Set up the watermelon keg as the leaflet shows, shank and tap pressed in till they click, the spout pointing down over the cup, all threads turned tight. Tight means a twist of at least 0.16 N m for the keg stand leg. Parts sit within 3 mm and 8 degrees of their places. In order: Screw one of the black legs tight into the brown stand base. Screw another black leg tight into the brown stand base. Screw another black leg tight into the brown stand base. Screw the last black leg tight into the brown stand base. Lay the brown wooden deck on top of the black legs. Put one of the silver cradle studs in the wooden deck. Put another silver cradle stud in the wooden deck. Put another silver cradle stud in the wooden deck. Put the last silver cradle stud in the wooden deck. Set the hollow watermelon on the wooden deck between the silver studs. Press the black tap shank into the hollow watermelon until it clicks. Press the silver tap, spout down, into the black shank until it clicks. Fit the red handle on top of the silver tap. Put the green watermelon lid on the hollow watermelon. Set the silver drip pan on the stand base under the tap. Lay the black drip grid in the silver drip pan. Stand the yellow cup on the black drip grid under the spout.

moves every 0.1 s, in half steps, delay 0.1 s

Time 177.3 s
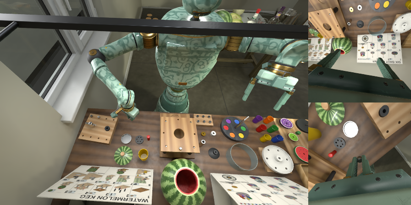C555 R470685344499600500413499549014e425619398 L608617327481587454592500461110e676596387

R565478483499436498500
R565480483502436499500
R563478484500436500500e536478450
R563478484500436500500e536478455
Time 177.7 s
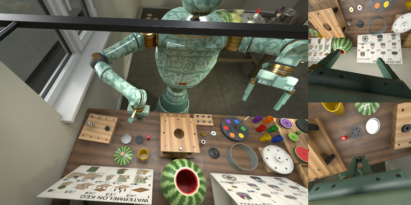C555 R482681341499600500400499507014e430617390 L608617327481587454592500461110e676596387

R565478483500434500500
R565478483499434498500
R565478483499436498500
R563478484500436500500
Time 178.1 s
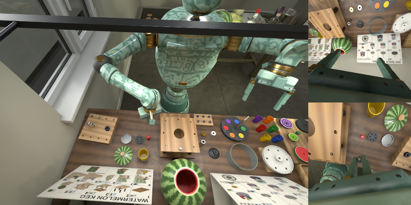C555 R499676337499600499412499452014e441612378 L608617327481587454592500461110e676596387

R563480484500436500500
R565480483500436500500
R565484483500436500500
R565488483500436500500
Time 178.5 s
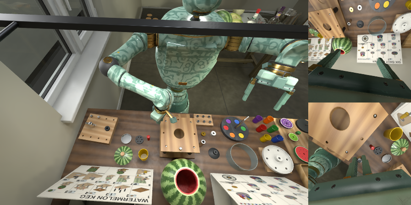C555 R513671333500600499446499416014e453607370 L608617327481587454592500461110e676596387

R565496483499434498500
R567502482501434497500
R567506482500436500500
R567506482500436500500
